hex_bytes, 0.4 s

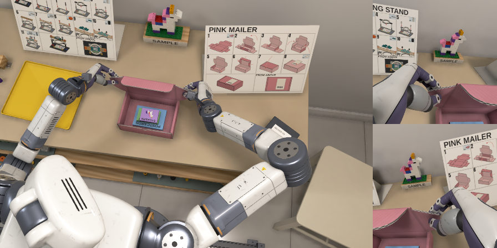R 0 1164 567, -64 71 30, 44 3 90, 0, tips 14 40 124, 23 52 125, 6 54 125, -9 41 58, -21 40 52. L -267 1164 618, 70 71 4, 8 -2 -100, 0, tips 14 -39 124, 23 -51 125, 6 -54 125, -10 -41 57, -21 -40 52. Base. Camera 1330, 0 94 35, 100 0 0

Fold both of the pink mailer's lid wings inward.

8007777FC593814A6EFFF8008008008008008007FA7E17F67F48097F77FA80F7F380F880802A7480C59BFFF80E7FD80D8008008008068127FA7F57F37F37FC7F67F4800800800
